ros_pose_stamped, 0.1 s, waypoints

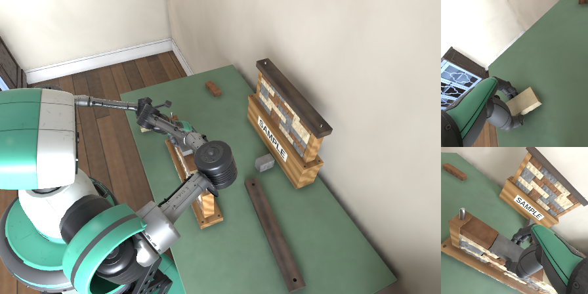R 460 66 976, 1 3 -100, 90 -43 -1, 38, tips 14 21 124, 23 74 126, 6 74 125, -10 43 56, -22 42 51. L 518 368 821, -1 0 -100, -46 -89 1, 39, tips 15 -18 124, 23 -72 125, 6 -72 125, -10 -41 65, -21 -39 59. Base. Camera 13 -519 1837, 47 42 -78, 66 -75 0
right_pose: {position: {x: 0.4602, y: 0.0663, z: 0.9759}, orientation: {x: -0.845, y: -0.535, z: -0.011, w: 0.012}}
right_gripper: {position: 0.0382}
right_thumb: {thumb_x: 0.0143, thumb_y: 0.0209, thumb_z: 0.1241}
right_index: {index_x: 0.0233, index_y: 0.0739, index_z: 0.1256}
right_middle: {middle_x: 0.0056, middle_y: 0.0743, middle_z: 0.1250}
right_ring: {ring_x: -0.0100, ring_y: 0.0427, ring_z: 0.0561}
right_little: {little_x: -0.0217, little_y: 0.0419, little_z: 0.0511}
left_pose: {position: {x: 0.5182, y: 0.3684, z: 0.8213}, orientation: {x: 0.971, y: -0.238, z: -0.005, w: 0.004}}
left_gripper: {position: 0.0388}
left_thumb: {thumb_x: 0.0151, thumb_y: -0.0180, thumb_z: 0.1245}
left_index: {index_x: 0.0234, index_y: -0.0717, index_z: 0.1254}
left_middle: {middle_x: 0.0064, middle_y: -0.0719, middle_z: 0.1253}
left_ring: {ring_x: -0.0102, ring_y: -0.0406, ring_z: 0.0646}
left_little: {little_x: -0.0214, little_y: -0.0395, little_z: 0.0585}
base: {forward: 0.0000, left: 0.0000, turn_left: 0.000}

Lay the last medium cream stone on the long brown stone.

right_pose: {position: {x: 0.4604, y: 0.0656, z: 0.9771}, orientation: {x: -0.845, y: -0.535, z: -0.012, w: 0.012}}
right_gripper: {position: 0.0244}
right_thumb: {thumb_x: 0.0149, thumb_y: 0.0258, thumb_z: 0.1231}
right_index: {index_x: 0.0230, index_y: 0.0714, index_z: 0.1251}
right_middle: {middle_x: 0.0055, middle_y: 0.0722, middle_z: 0.1244}
right_ring: {ring_x: -0.0095, ring_y: 0.0414, ring_z: 0.0570}
right_little: {little_x: -0.0211, little_y: 0.0411, little_z: 0.0519}
left_pose: {position: {x: 0.5183, y: 0.3684, z: 0.8237}, orientation: {x: 0.971, y: -0.239, z: 0.001, w: 0.003}}
left_gripper: {position: 0.0230}
left_thumb: {thumb_x: 0.0184, thumb_y: -0.0545, thumb_z: 0.1127}
left_index: {index_x: 0.0218, index_y: -0.0540, index_z: 0.1208}
left_middle: {middle_x: 0.0057, middle_y: -0.0548, middle_z: 0.1190}
left_ring: {ring_x: -0.0102, ring_y: -0.0405, ring_z: 0.0632}
left_little: {little_x: -0.0208, little_y: -0.0399, little_z: 0.0576}
base: {forward: 0.0000, left: 0.0003, turn_left: 0.000}
